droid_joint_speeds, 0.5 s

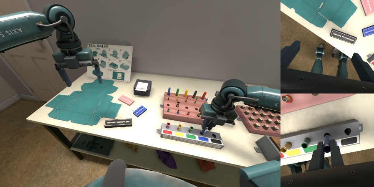R joints 102 88 -112 127 -96 82 -117, 320 -364 94, 0 0 -100, -39 -92 0, 14. L joints 108 30 -92 83 -75 99 -126, 506 139 281, 0 0 -100, 0 -100 0, 110. Torso joints 335. Base. Camera 113 -16 513, 76 -14 -64, -19 -98 0

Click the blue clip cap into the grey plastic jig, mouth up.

[-0.02, -0.01, -0.01, -0.01, -0.02, -0.03, 0.00, 1.00, 0.00, 0.00, 0.00, 0.00, 0.00, 0.00, 0.00, 0.00, 0.000, 0.000, 0.000, 0.000]
